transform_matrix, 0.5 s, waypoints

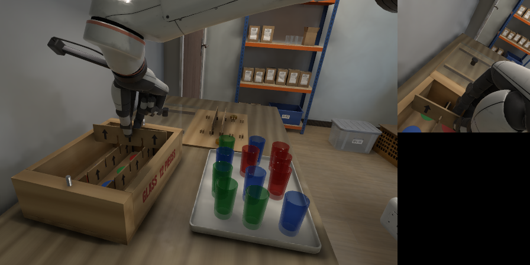R 775 -274 122, 15 -11 -98, -16 -98 9, 0, tips 21 57 177, 33 76 178, 8 77 178, -14 61 79, -31 59 72. Base. Camera 626 284 376, -5 -91 -42, -100 3 6
matrix: 0.975 -0.165 0.150 0.775 -0.149 -0.983 -0.111 -0.274 0.166 0.085 -0.982 0.122; gripper: 0.000; thumb: 0.021 0.057 0.177; index: 0.033 0.076 0.178; middle: 0.008 0.077 0.178; ring: -0.014 0.061 0.079; little: -0.031 0.059 0.072
base: 0.000 0.000 0.000

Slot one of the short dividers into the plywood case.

matrix: 0.950 -0.286 0.122 0.775 -0.269 -0.953 -0.140 -0.273 0.157 0.100 -0.983 0.111; thumb: 0.023 0.072 0.172; index: 0.032 0.069 0.176; middle: 0.008 0.070 0.175; ring: -0.014 0.062 0.079; little: -0.030 0.059 0.073
